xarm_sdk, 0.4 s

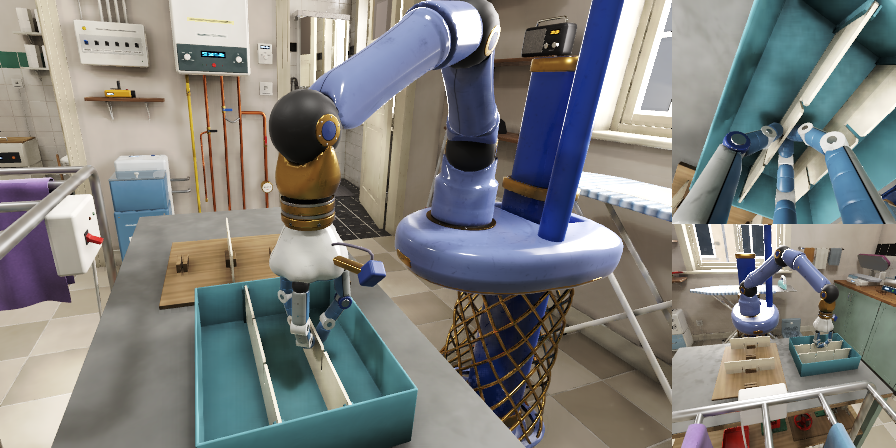R 521 322 60, -4 0 -100, 100 -1 -4, 4, tips 0 -10 148, 8 7 146, -6 7 147. Base. Camera 635 708 353, -32 -88 -34, -94 33 3
arm.set_servo_cartesian([521.1, 321.8, 59.6, -177.9, 0.2, 89.3])
arm.set_gripper_position(23)
arm.move_thumb(0.0, -9.9, 147.8)
arm.move_index(7.9, 6.8, 145.7)
arm.move_middle(-6.5, 6.8, 146.6)
base.move(0.0, 0.0, 0.0)

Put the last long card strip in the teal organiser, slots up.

arm.set_servo_cartesian([520.7, 321.6, 70.9, -177.8, 0.3, 89.3])
arm.set_gripper_position(192)
arm.move_thumb(0.0, -25.1, 146.3)
arm.move_index(23.4, 14.1, 146.2)
arm.move_middle(-21.6, 12.6, 145.9)
base.move(0.0, 0.1, 0.0)
